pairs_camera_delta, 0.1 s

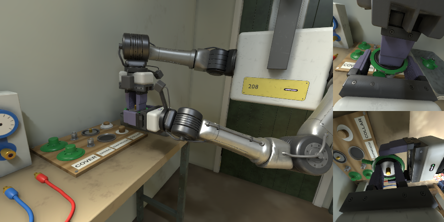R -96 -19 527, -4 96 26, 87 16 -47, 28. L -95 8 533, -87 -16 47, 49 -22 84, 78. Base. Camera 294, 4 -96 -27

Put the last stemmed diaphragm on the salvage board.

R: position x=+0 y=+0 z=+0 rotation rx=+0.1 ry=+0.0 rz=+0.0 grip=-28 | L: position x=+0 y=+0 z=+0 rotation rx=+0.0 ry=+0.0 rz=+0.1 grip=-10
